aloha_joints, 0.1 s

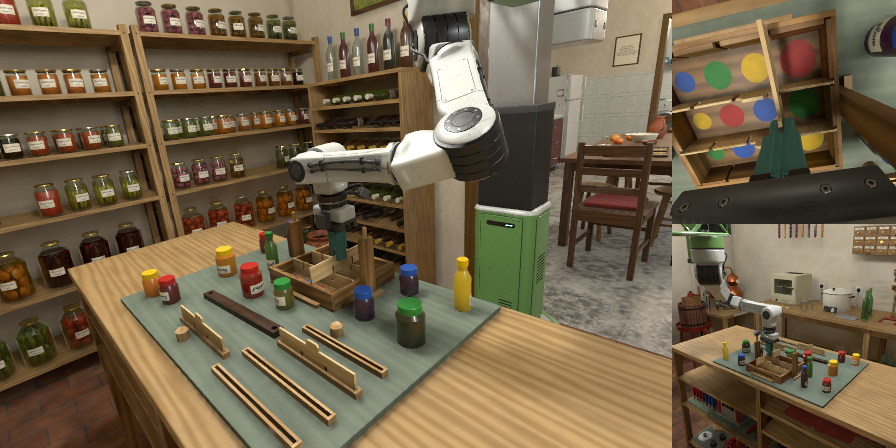R joints -46 62 113 121 -57 -87 -81, 583 -123 98, -4 0 -100, 1 100 0, 3. Torso joints 607. Base. Camera 1138 503 430, -63 -72 -29, -73 68 -9
[-0.799, 1.079, 1.974, 2.105, -0.986, -1.520, -1.415, 0.03, 0.607, 0.000, 0.000, 0.000]

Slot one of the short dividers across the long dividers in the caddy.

[-0.800, 1.074, 1.979, 2.093, -0.981, -1.512, -1.407, 0.00, 0.607, 0.000, 0.000, 0.000]
